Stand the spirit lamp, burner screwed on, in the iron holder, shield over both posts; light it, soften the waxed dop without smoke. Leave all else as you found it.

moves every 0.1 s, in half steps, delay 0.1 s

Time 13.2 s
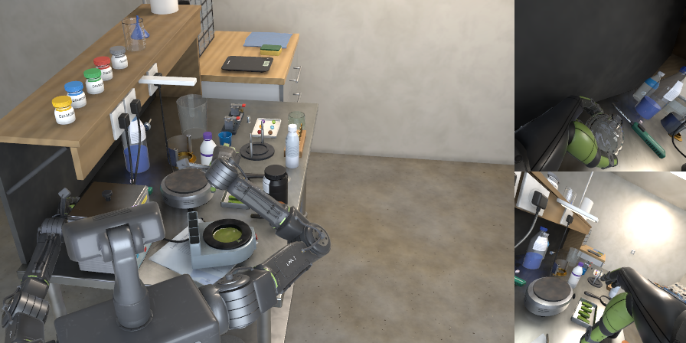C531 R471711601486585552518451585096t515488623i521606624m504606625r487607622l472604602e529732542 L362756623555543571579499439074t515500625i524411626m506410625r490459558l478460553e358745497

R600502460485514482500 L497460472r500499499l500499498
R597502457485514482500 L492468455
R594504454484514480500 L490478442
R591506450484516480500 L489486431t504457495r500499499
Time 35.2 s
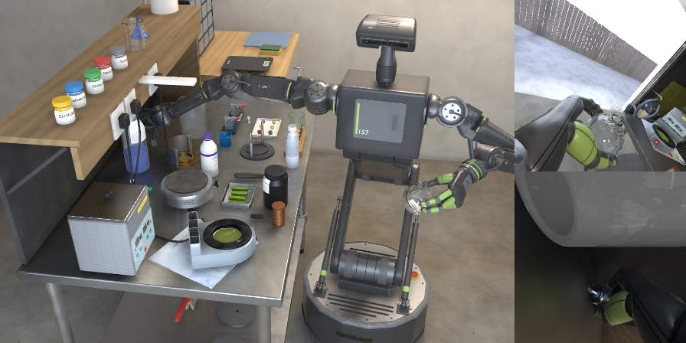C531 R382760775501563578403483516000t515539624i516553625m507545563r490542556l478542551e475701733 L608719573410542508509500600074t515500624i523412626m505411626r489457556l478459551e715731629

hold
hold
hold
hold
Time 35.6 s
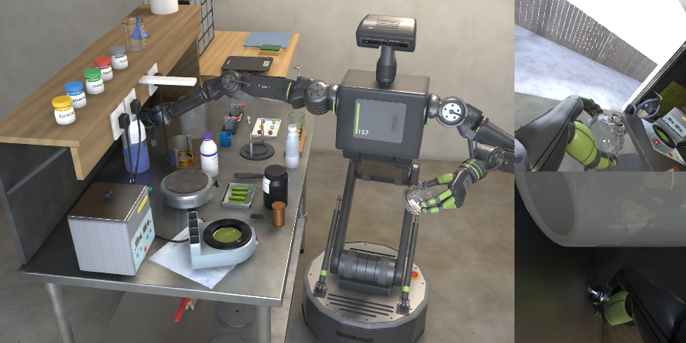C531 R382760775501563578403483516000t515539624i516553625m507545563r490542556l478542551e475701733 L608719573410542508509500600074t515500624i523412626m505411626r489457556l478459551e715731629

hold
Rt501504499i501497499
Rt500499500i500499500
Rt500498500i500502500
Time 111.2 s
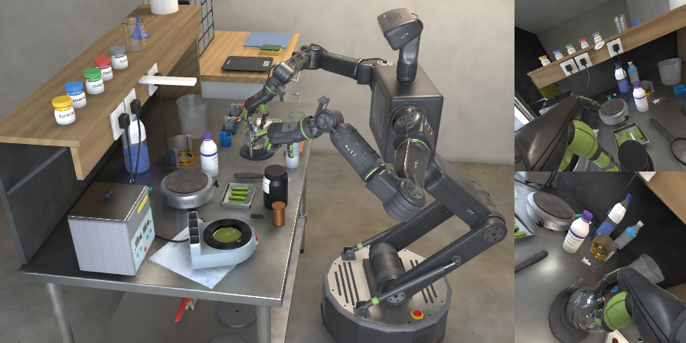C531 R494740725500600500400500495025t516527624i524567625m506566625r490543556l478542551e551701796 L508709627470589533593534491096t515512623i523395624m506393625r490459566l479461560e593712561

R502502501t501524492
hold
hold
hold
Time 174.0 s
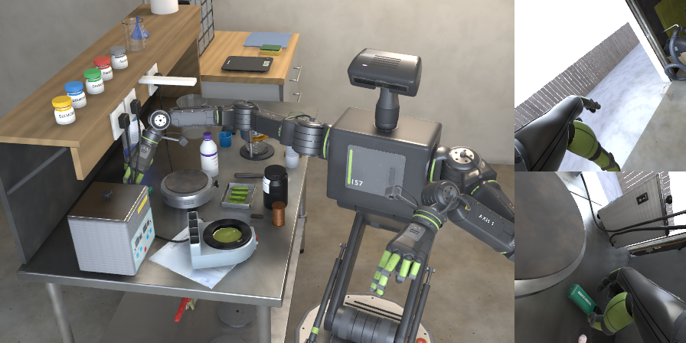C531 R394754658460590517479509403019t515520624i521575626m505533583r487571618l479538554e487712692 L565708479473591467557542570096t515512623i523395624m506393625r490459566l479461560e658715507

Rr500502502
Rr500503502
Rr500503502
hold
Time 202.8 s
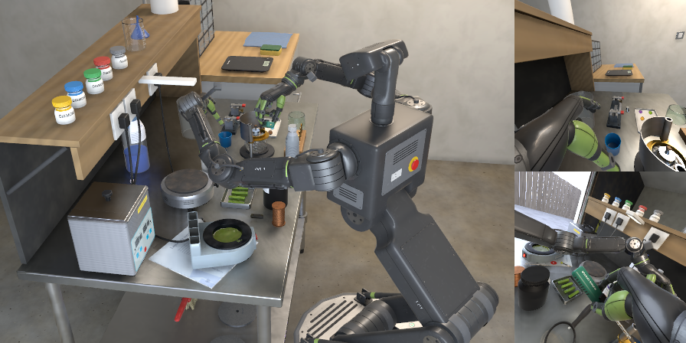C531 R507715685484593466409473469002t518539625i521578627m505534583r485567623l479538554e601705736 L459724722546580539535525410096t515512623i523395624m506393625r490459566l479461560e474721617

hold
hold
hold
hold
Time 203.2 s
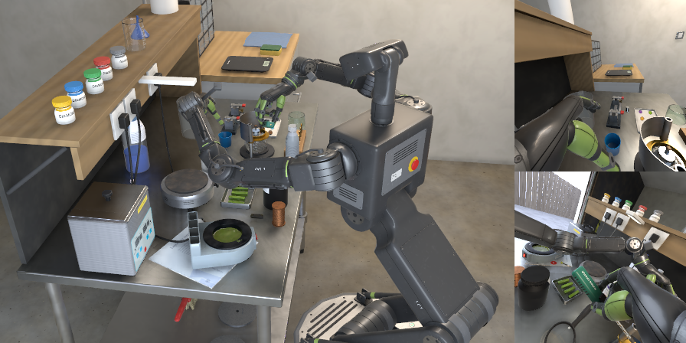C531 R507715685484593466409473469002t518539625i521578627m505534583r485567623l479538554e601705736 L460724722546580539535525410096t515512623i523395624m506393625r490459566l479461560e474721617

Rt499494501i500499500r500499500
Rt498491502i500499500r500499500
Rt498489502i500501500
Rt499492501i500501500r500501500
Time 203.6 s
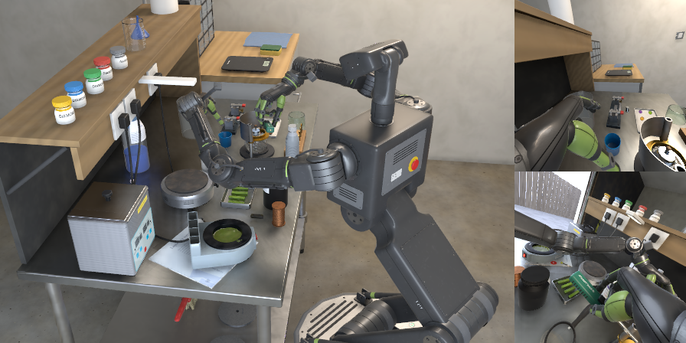C531 R507715685484593466409473469010t516530627i521578627m505533583r485567623l479538554e601705736 L460724722546580539535525410096t515512623i523395624m506393625r490459566l479461560e474721617

Rt500503499r500501500
Rt500509498
Rt500509498
Rt500506498
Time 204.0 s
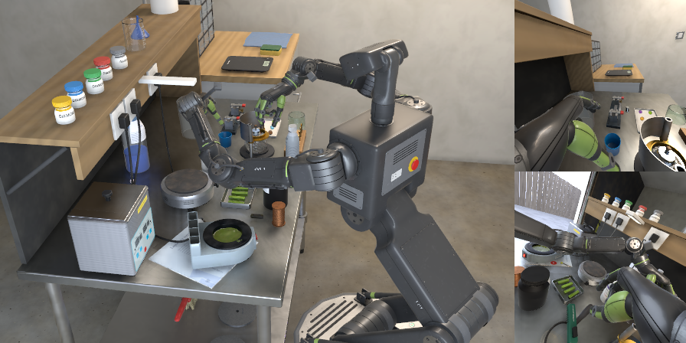C531 R507715685484593466409473469007t516534626i521578627m505533583r485567623l479538554e601705736 L460724722546580539535525410096t515512623i523395624m506393625r490459566l479461560e474721617

hold
Rt499502499
hold
hold
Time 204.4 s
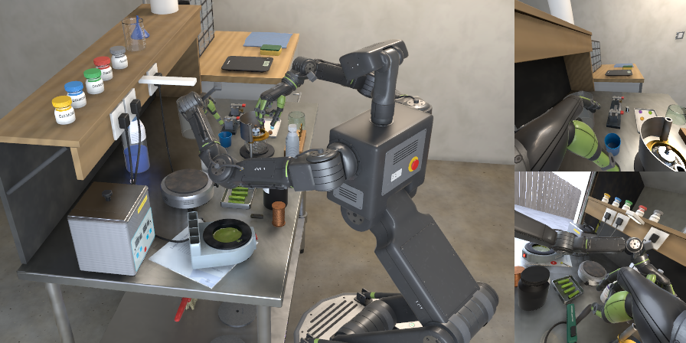C531 R507715685484593466409473469003t516538625i521578627m505533582r485567623l479538554e601705736 L460724722546580539535525410096t515512623i523395624m506393625r490459566l479461560e474721617

hold
hold
hold
hold
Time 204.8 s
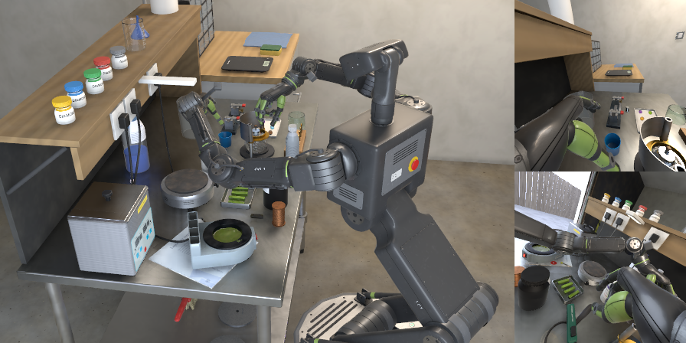C531 R507715685484593466409473469003t516538625i521578627m505533582r485567623l479538554e601705736 L460724722546580539535525410096t515512623i523395624m506393625r490459566l479461560e474721617

hold
hold
hold
hold
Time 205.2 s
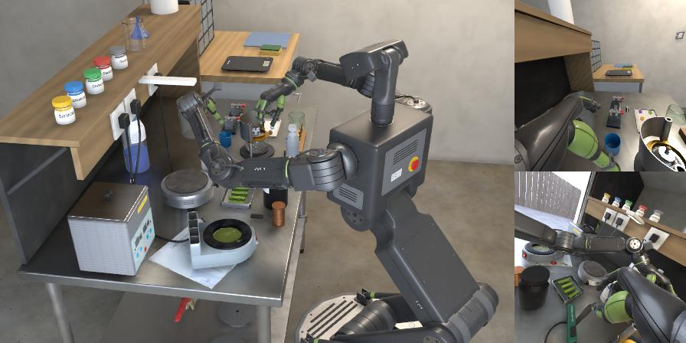C531 R507715685484593466409473469003t516538625i521578627m505533582r485567623l479538554e601705736 L460724722546580539535525410096t515512623i523395624m506393625r490459566l479461560e474721617

hold
hold
hold
hold
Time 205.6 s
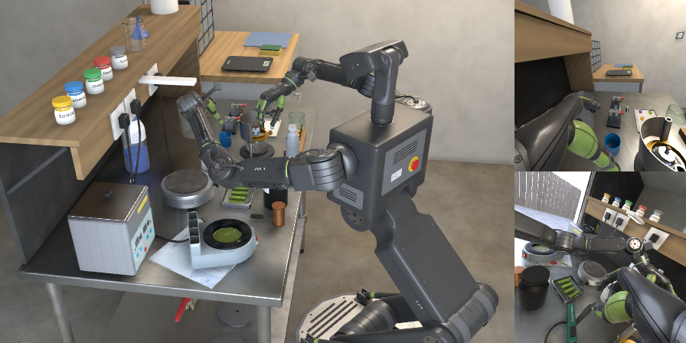C531 R507715685484593466409473469003t516538625i521578627m505533582r485567623l479538554e601705736 L460724722546580539535525410096t515512623i523395624m506393625r490459566l479461560e474721617

hold
hold
hold
hold
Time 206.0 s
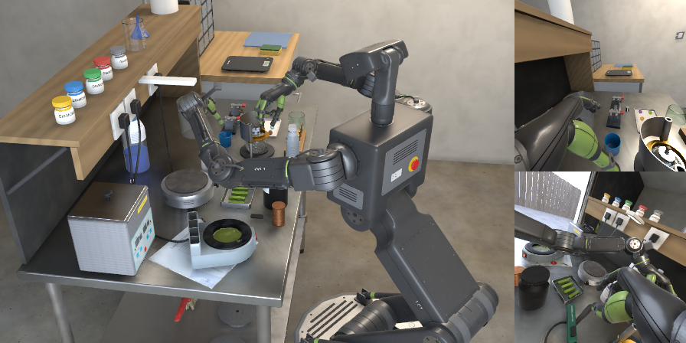C531 R507715685484593466409473469003t516538625i521578627m505533582r485567623l479538554e601705736 L460724722546580539535525410096t515512623i523395624m506393625r490459566l479461560e474721617

hold
hold
hold
hold
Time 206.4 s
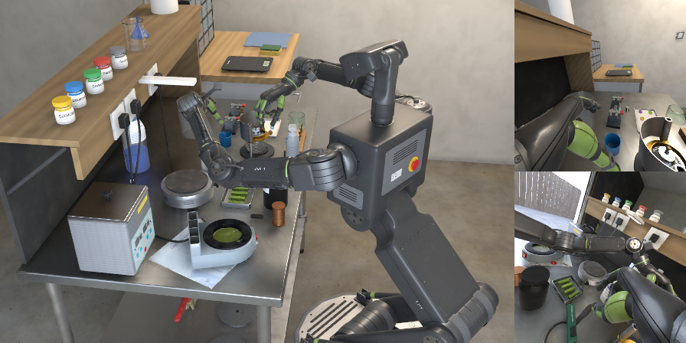C531 R507715685484593466409473469003t516538625i521578627m505533582r485567623l479538554e601705736 L460724722546580539535525410096t515512623i523395624m506393625r490459566l479461560e474721617

hold
hold
hold
hold
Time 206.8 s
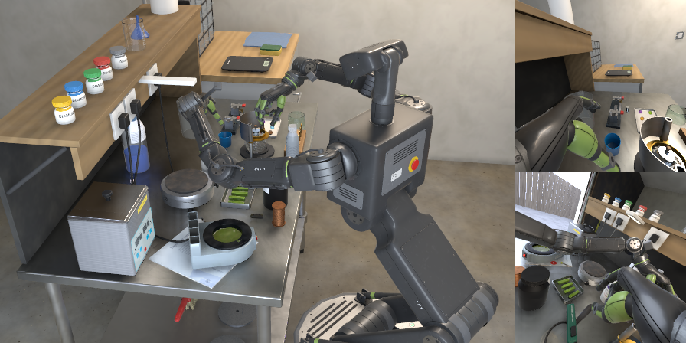C531 R507715685484593466409473469003t516538625i521578627m505533582r485567623l479538554e601705736 L460724722546580539535525410096t515512623i523395624m506393625r490459566l479461560e474721617

hold
hold
hold
hold
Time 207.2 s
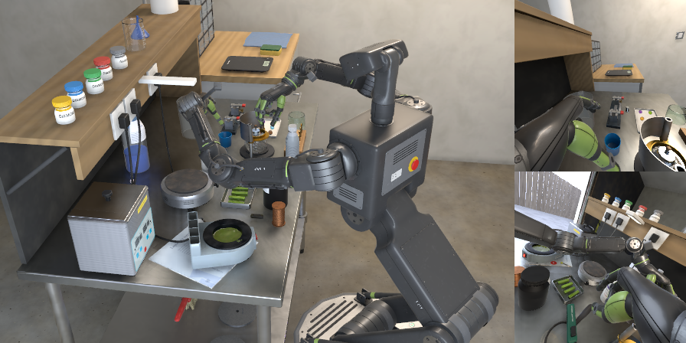C531 R507715685484593466409473469003t516538625i521578627m505533582r485567623l479538554e601705736 L460724722546580539535525410096t515512623i523395624m506393625r490459566l479461560e474721617

hold
hold
hold
hold
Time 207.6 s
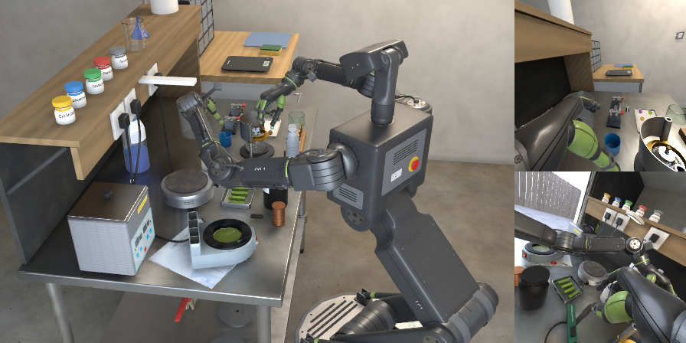C531 R507715685484593466409473469003t516538625i521578627m505533582r485567623l479538554e601705736 L460724722546580539535525410096t515512623i523395624m506393625r490459566l479461560e474721617

hold
hold
hold
hold
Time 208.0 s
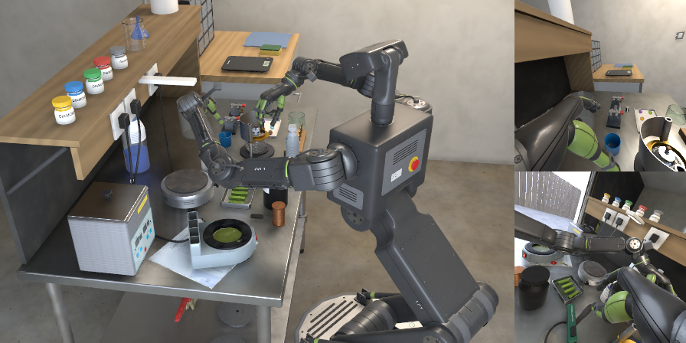C531 R507715685484593466409473469003t516538625i521578627m505533582r485567623l479538554e601705736 L460724722546580539535525410096t515512623i523395624m506393625r490459566l479461560e474721617

hold
hold
hold
hold
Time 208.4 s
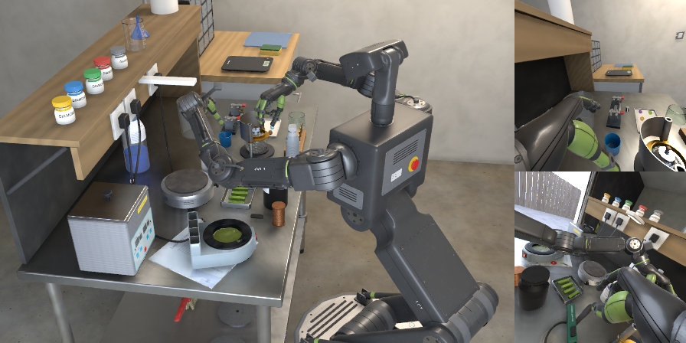C531 R507715685484593466409473469003t516538625i521578627m505533582r485567623l479538554e601705736 L460724722546580539535525410096t515512623i523395624m506393625r490459566l479461560e474721617

hold
hold
hold
hold
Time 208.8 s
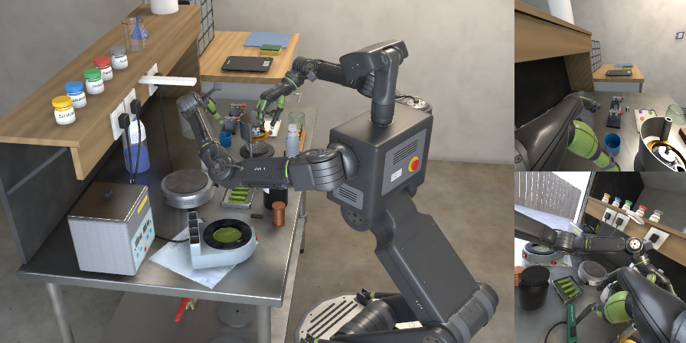C531 R507715685484593466409473469003t516538625i521578627m505533582r485567623l479538554e601705736 L460724722546580539535525410096t515512623i523395624m506393625r490459566l479461560e474721617

hold
hold
hold
hold
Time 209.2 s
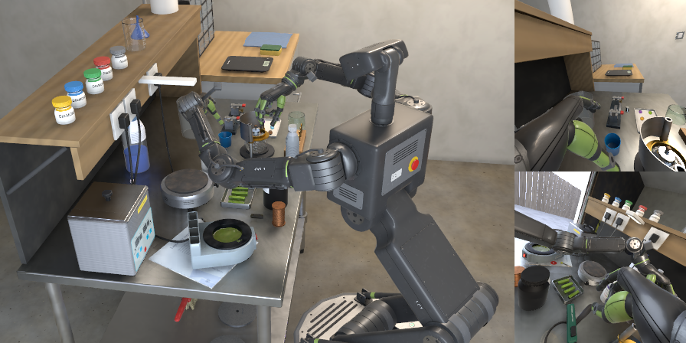C531 R507715685484593466409473469003t516538625i521578627m505533582r485567623l479538554e601705736 L460724722546580539535525410096t515512623i523395624m506393625r490459566l479461560e474721617

hold
hold
hold
hold
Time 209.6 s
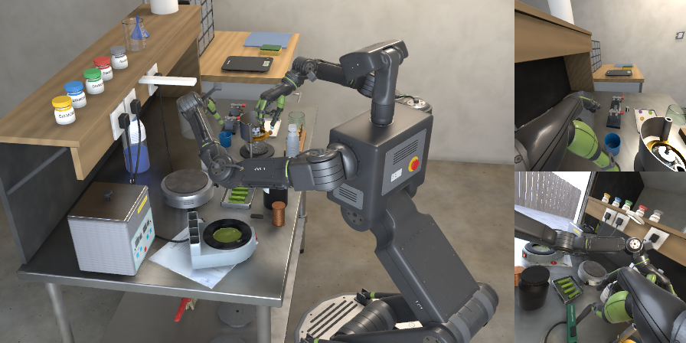C531 R507715685484593466409473469003t516538625i521578627m505533582r485567623l479538554e601705736 L460724722546580539535525410096t515512623i523395624m506393625r490459566l479461560e474721617

hold
hold
hold
hold
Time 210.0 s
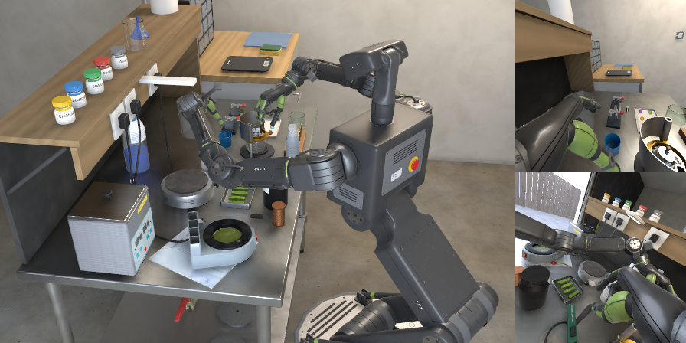C531 R507715685484593466409473469003t516538625i521578627m505533582r485567623l479538554e601705736 L460724722546580539535525410096t515512623i523395624m506393625r490459566l479461560e474721617

hold
hold
hold
hold
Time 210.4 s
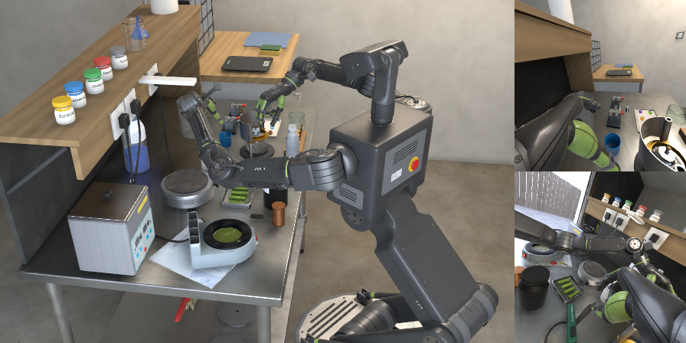C531 R507715685484593466409473469003t516538625i521578627m505533582r485567623l479538554e601705736 L460724722546580539535525410096t515512623i523395624m506393625r490459566l479461560e474721617

hold
hold
hold
hold
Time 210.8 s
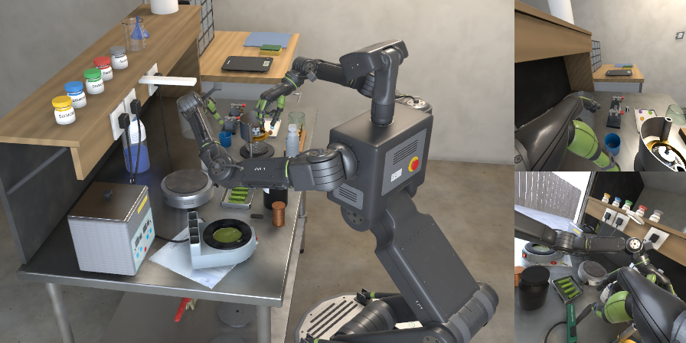C531 R507715685484593466409473469003t516538625i521578627m505533582r485567623l479538554e601705736 L460724722546580539535525410096t515512623i523395624m506393625r490459566l479461560e474721617

hold
hold
hold
hold
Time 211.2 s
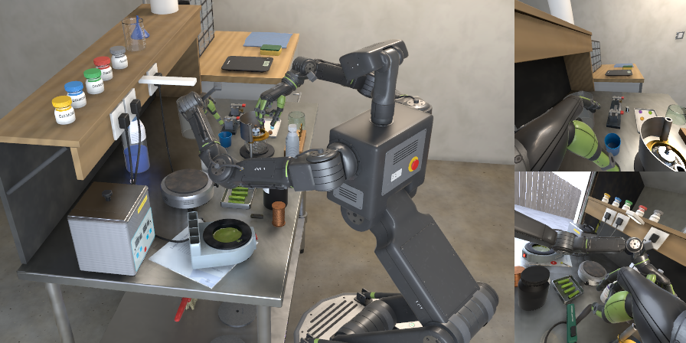C531 R507715685484593466409473469003t516538625i521578627m505533582r485567623l479538554e601705736 L460724722546580539535525410096t515512623i523395624m506393625r490459566l479461560e474721617

hold
hold
hold
hold
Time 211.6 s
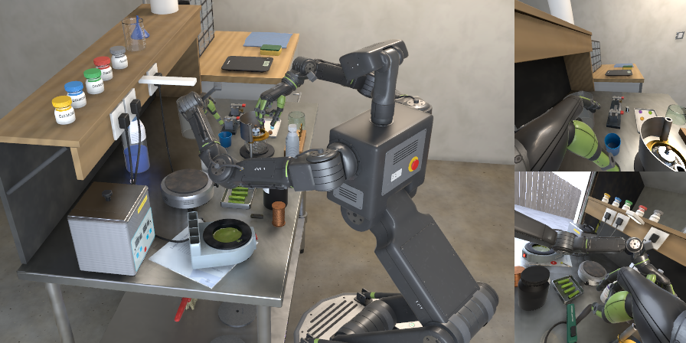C531 R507715685484593466409473469003t516538625i521578627m505533582r485567623l479538554e601705736 L460724722546580539535525410096t515512623i523395624m506393625r490459566l479461560e474721617

hold
hold
hold
hold
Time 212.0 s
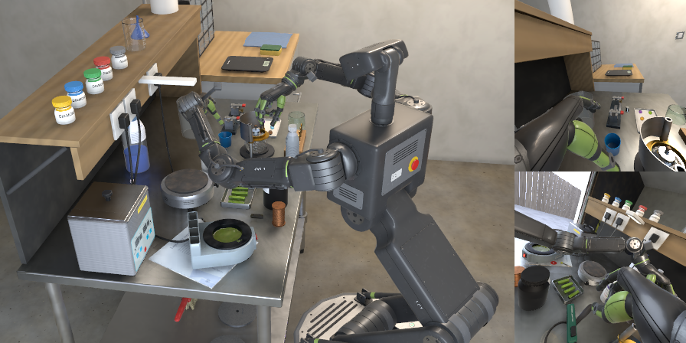C531 R507715685484593466409473469003t516538625i521578627m505533582r485567623l479538554e601705736 L460724722546580539535525410096t515512623i523395624m506393625r490459566l479461560e474721617

hold
hold
hold
hold
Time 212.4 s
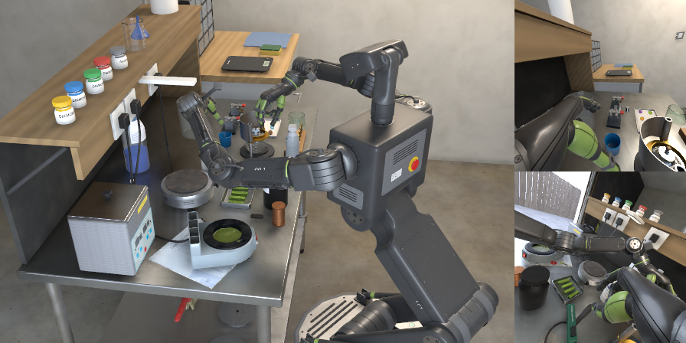C531 R507715685484593466409473469003t516538625i521578627m505533582r485567623l479538554e601705736 L460724722546580539535525410096t515512623i523395624m506393625r490459566l479461560e474721617

hold
hold
hold
hold
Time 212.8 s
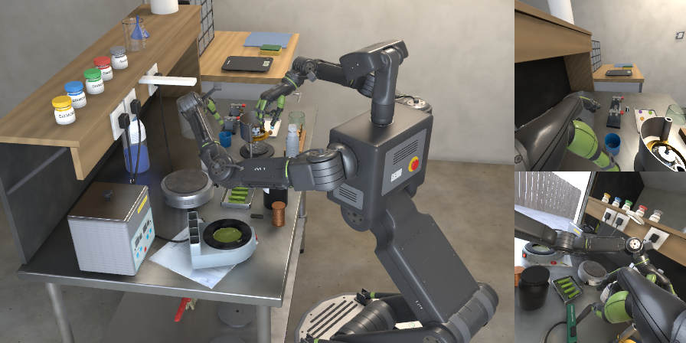C531 R507715685484593466409473469003t516538625i521578627m505533582r485567623l479538554e601705736 L460724722546580539535525410096t515512623i523395624m506393625r490459566l479461560e474721617

hold
hold
hold
hold
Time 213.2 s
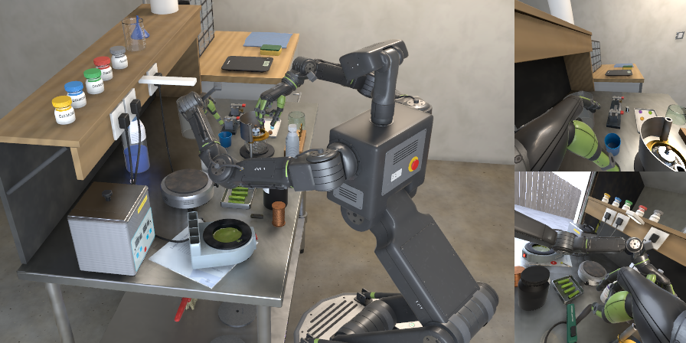C531 R507715685484593466409473469003t516538625i521578627m505533582r485567623l479538554e601705736 L460724722546580539535525410096t515512623i523395624m506393625r490459566l479461560e474721617

Rt499491500i500505499r503506499
Rt499489500
Rt499487500i500504499r502506499
Rt498485500i500500499r500507499
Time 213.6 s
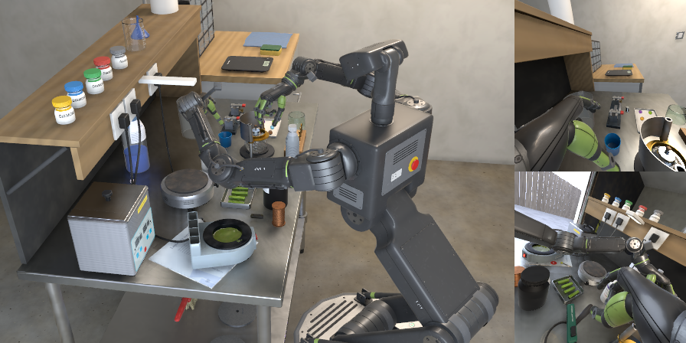C531 R507715685484593466409473469013t515530625i521583626m505533582r488573622l479538554e601705736 L460724722546580539535525410096t515512623i523395624m506393625r490459566l479461560e474721617

Rt498487500r500508499
Rr500507500
hold
hold
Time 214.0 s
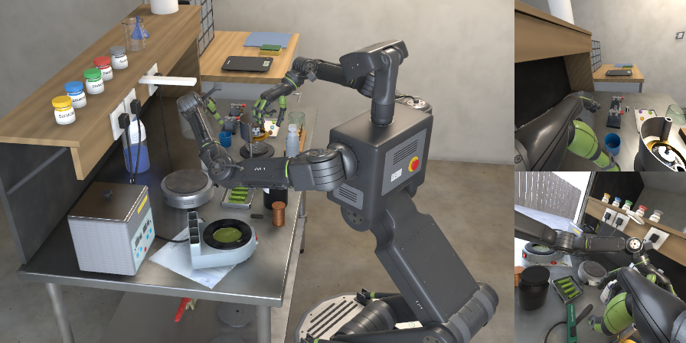C531 R507715685484593466409473469027t513516625i521582626m505533582r488582622l479538554e601705736 L460724722546580539535525410096t515512623i523395624m506393625r490459566l479461560e474721617

hold
hold
hold
hold
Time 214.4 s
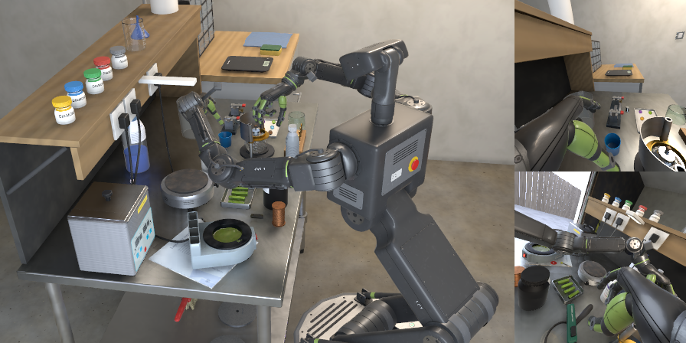C531 R507715685484593466409473469028t513515625i521582626m505533582r488582622l479538554e601705736 L460724722546580539535525410096t515512623i523395624m506393625r490459566l479461560e474721617

R498516493504514495500
R496534488508528490500
R496542486510534491500
R496544488511534491500e489476496
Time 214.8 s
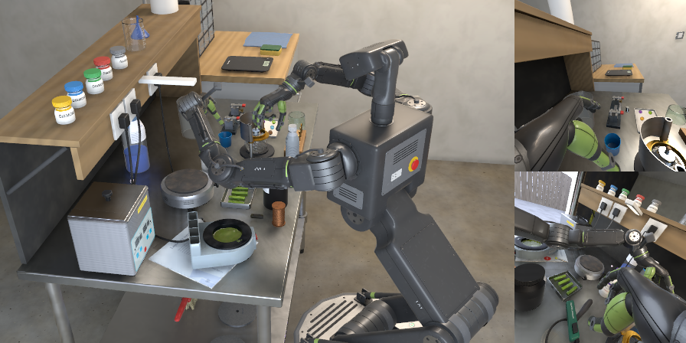C531 R506720684484595472404478481028t513515625i521582626m505533582r488582622l479538554e601703736 L460724722546580539535525410096t515512623i523395624m506393625r490459566l479461560e474721617

R494544487511534491500e479478493
R494542487510534489500e470486490
R496542488510534489500
R496542488510534491500
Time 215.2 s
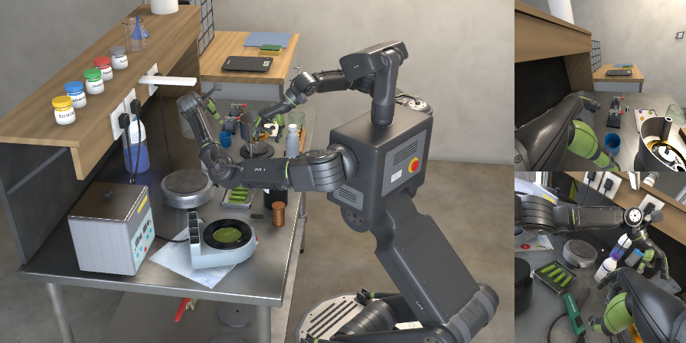C531 R504729682486597483401486504028t513515625i521582626m505533582r488582622l479538554e597699735 L460724722546580539535525410096t515512623i523395624m506393625r490459566l479461560e474721617

R494542487510534491500
R494544487510534489500
R494542487512534489500
R494542487511534491500
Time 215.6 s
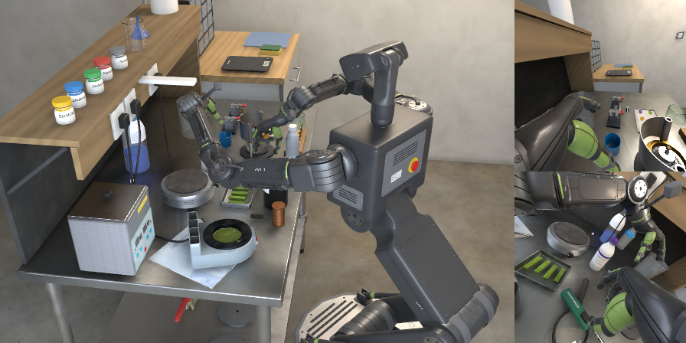C531 R503740680491599494405493531028t513515625i521582626m505533582r488582622l479538554e585699730 L460724722546580539535525410096t515512623i523395624m506393625r490459566l479461560e474721617

R494542487510536491500
R495542490510532491500
R498524493506520494500
R501506498
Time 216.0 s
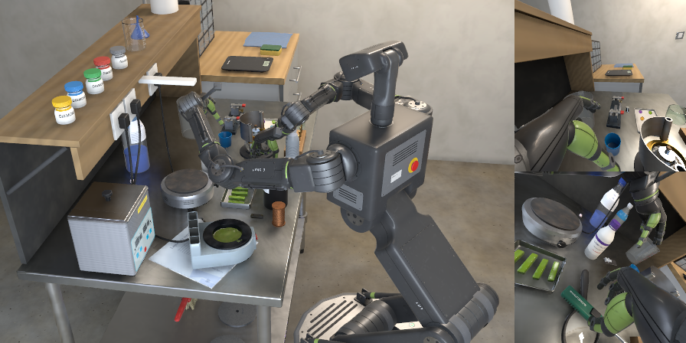C531 R502748678497600501413496549028t513515625i521582626m505533582r488582622l479538554e576700724 L459724722546579539535525410096t515512623i523395624m506393625r490459566l479461560e474721617

hold
hold
R503498499
hold
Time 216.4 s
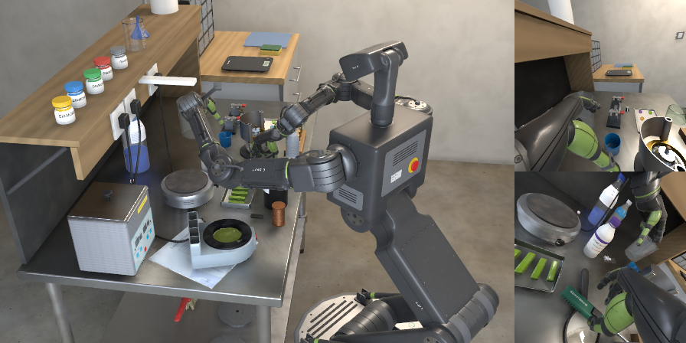C531 R502748678497600502414497551028t513515625i521582626m505533582r488582622l479538554e575700723 L460724722546579539535525410096t515512623i523395624m506393625r490459566l479461560e474721617

hold
hold
hold
hold
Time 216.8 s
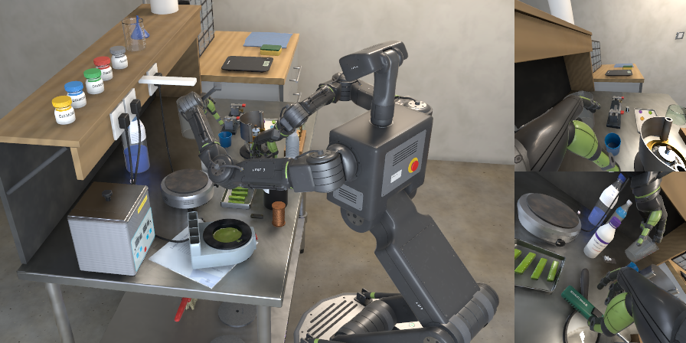C531 R501748678497600502414497550028t513515625i521582626m505533582r488582622l479538554e575700723 L459724722546579540535525410096t515512623i523395624m506393625r490459566l479461560e474721617

hold
hold
hold
hold
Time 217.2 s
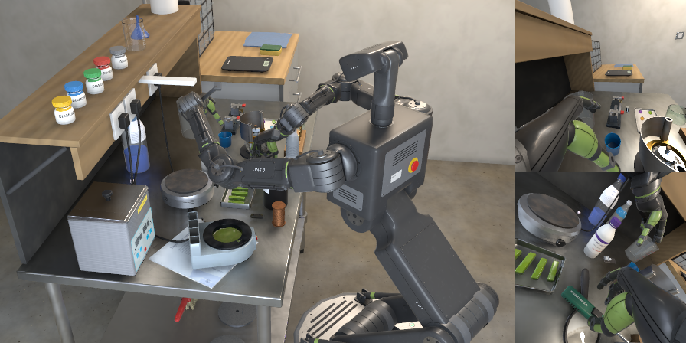C531 R501748678497600502414497550028t513515625i521582626m505533582r488582622l479538554e575700723 L459724722546579540535525410096t515512623i523395624m506393625r490459566l479461560e474721617

hold
hold
hold
hold
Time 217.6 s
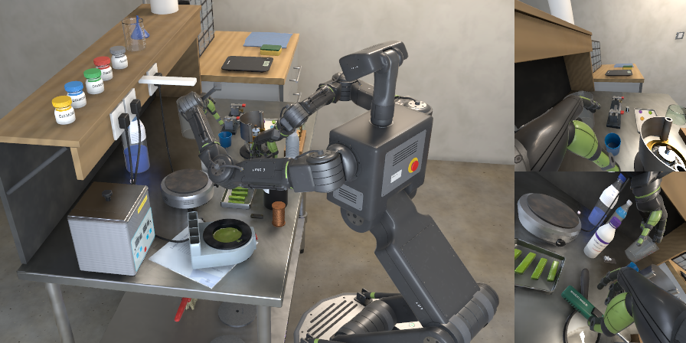C531 R501748678497600502414497550028t513515625i521582626m505533582r488582622l479538554e575700723 L459724722546579540535525410096t515512623i523395624m506393625r490459566l479461560e474721617

hold
hold
hold
hold
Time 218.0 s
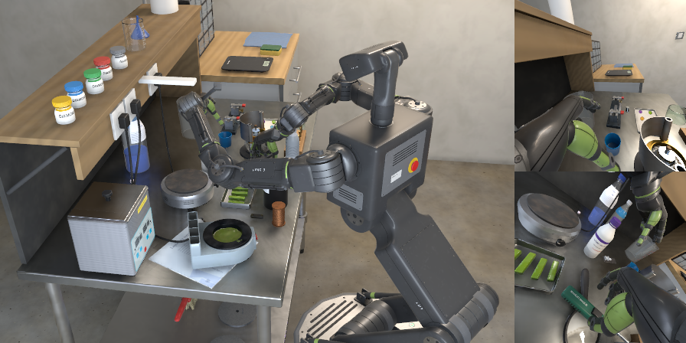C531 R501748678497600502414497550028t513515625i521582626m505533582r488582622l479538554e575700723 L459724722546579540535525410096t515512623i523395624m506393625r490459566l479461560e474721617

hold
R509514503500502500500
R515530505
R515536505500502500500
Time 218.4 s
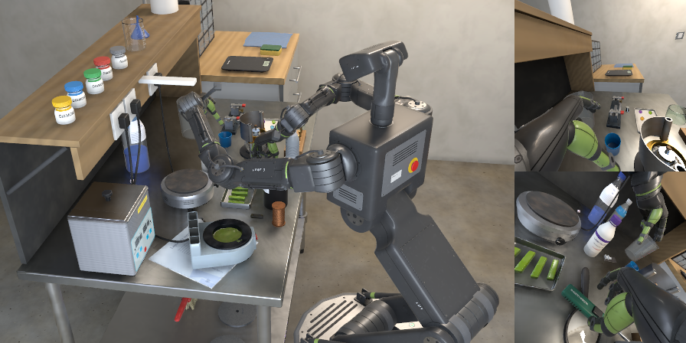C531 R502751678497600502414497551028t513515625i521582626m505533582r488582622l479538554e575701723 L459724722546579540535525410096t515512623i523395624m506393625r490459566l479461560e474721617

R509530503
R504522501
R502516501
R502508501
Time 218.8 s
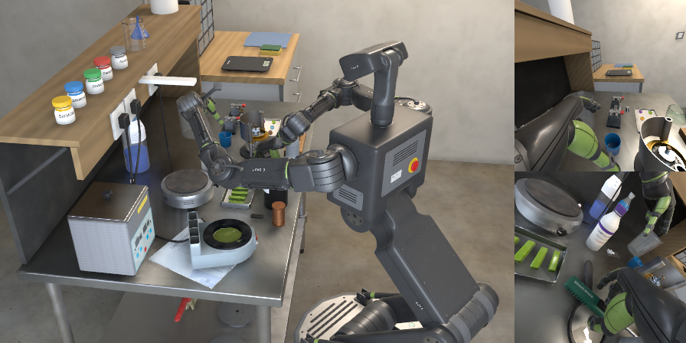C531 R504757679497600502414497552028t513515625i521582626m505533582r488582622l479538554e576705724 L459724722546579539535525410096t515512623i523395624m506393625r490459566l479461560e474721617

hold
hold
hold
hold
